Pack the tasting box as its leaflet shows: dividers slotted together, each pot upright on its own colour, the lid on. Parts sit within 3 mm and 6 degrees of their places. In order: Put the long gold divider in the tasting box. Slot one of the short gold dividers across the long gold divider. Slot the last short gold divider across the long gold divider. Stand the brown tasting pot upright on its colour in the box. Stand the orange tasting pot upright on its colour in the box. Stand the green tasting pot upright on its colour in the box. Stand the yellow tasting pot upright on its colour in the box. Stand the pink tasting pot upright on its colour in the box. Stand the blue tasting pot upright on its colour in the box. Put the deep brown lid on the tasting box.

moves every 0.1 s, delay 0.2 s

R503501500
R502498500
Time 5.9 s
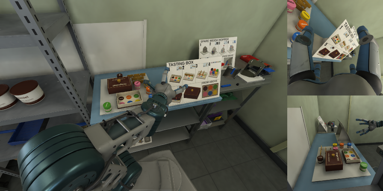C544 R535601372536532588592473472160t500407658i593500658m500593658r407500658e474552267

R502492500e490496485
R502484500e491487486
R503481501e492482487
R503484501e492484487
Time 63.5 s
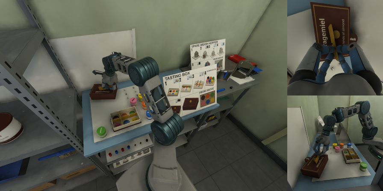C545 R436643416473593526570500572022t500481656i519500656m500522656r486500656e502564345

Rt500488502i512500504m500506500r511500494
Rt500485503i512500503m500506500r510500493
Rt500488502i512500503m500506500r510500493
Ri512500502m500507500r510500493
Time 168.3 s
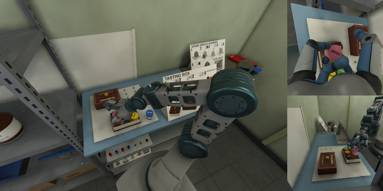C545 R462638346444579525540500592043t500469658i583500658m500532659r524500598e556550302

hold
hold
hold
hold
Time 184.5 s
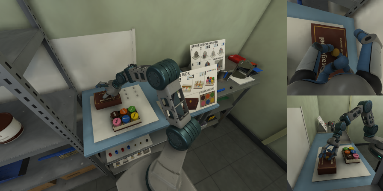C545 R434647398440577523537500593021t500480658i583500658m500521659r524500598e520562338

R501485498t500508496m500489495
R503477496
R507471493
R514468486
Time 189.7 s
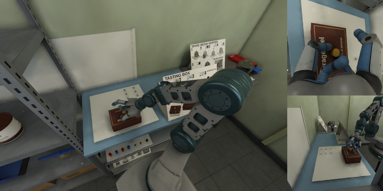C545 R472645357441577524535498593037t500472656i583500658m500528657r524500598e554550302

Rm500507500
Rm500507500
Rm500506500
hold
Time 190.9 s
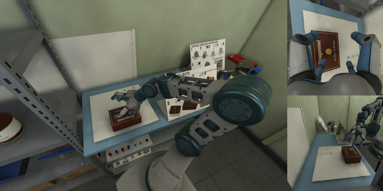C545 R472625357441577524536498593149t500415658i584500658m500584659r422500660e563551294

R501471499
R501484499
hold
hold
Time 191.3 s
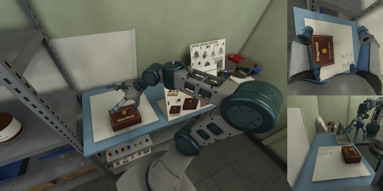C545 R472612357441577524536498593160t500407657i593500657m500593658r407500657e565552291

hold
hold
hold
hold
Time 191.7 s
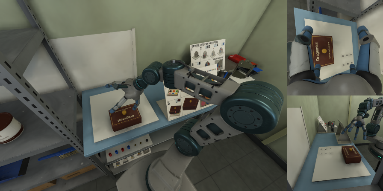C545 R472612357441577524536498593160t500407657i593500657m500593658r407500657e565552291

hold
hold
hold
hold
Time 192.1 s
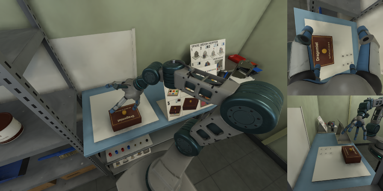C545 R472612357441577524536498593160t500407657i593500657m500593658r407500657e565552291

done
